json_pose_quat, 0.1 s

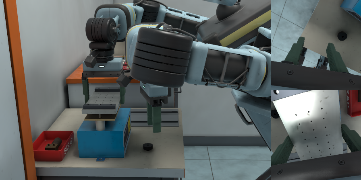R 499 37 945, 1 0 -100, 100 0 1, 96. L 346 164 914, 0 -1 -100, 30 -96 1, 47. Base. Camera 291 1144 1290, 10 -96 -27, -100 -9 -4
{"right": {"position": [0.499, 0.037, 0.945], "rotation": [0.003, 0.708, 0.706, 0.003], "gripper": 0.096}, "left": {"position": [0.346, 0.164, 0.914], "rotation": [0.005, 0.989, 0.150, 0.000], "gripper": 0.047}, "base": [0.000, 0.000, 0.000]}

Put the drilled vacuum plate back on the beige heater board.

{"right": {"position": [0.499, 0.037, 0.938], "rotation": [0.003, 0.708, 0.707, 0.002], "gripper": 0.086}, "left": {"position": [0.346, 0.164, 0.915]}}
